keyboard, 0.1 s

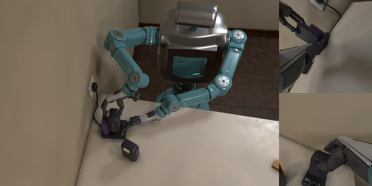R -170 1213 779, -15 90 -42, -98 -9 15, 41, tips 16 18 125, 21 73 125, 4 74 125. L -39 1391 792, -31 90 -32, 89 39 23, 31, tips 56 -104 75, 27 -145 94, 4 -153 102. Camera 2321, -3 80 60, 100 3 0

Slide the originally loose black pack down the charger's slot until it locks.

R> a2 f3 w1 i1 q1 x15 L> x15
